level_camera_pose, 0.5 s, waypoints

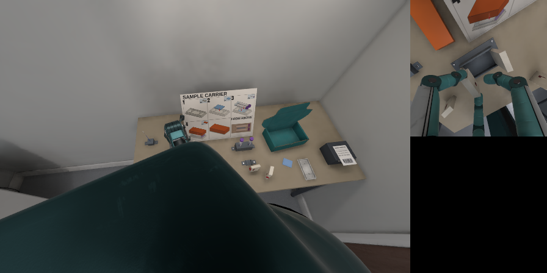R -131 777 403, 14 99 1, 59 -7 -80, 44, tips 0 -35 152, 17 10 148, -31 18 152. Base. Head 64 60. Camera 1690, 0 87 50, 100 0 0
R467694351514599501559493420044t500500500i500500500m500500500 B500500500 E500500

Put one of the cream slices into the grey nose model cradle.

R466703351513599500559493420029t500511497m515491495
